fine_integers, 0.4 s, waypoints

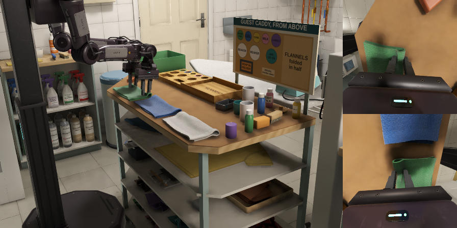R 422 -82 17, -13 0 -99, -99 0 13, 21. L 425 93 17, -13 -1 -99, 99 1 -13, 21. Base. Camera -265 -1681 528, 43 84 -34, 88 -47 -4
42250,-8198,1741,21564,-21494,-1406,2074,42519,9318,1713,-21436,-21670,1522,2083,0,0,0

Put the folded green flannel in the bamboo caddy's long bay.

41785,-8216,1660,21392,-21314,-1871,1274,42120,9282,1589,-21207,-21442,1913,1321,-10,-9,2
